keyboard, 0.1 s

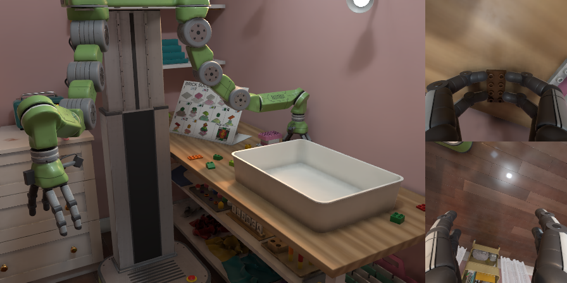R -388 469 875, 0 100 0, 75 0 -66, 126, tips 18 -74 147, 18 74 147, -18 74 147, -18 -74 147. L 386 623 1789, 1 100 0, -80 0 59, 25, tips 18 20 132, 18 -21 132, -18 -21 132, -18 18 131. Base. Camera 627, 0 30 95, 100 1 0

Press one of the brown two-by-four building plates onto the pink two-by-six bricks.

L> x15 index 0 1 -1 middle 0 1 -1 ring 0 -1 -1
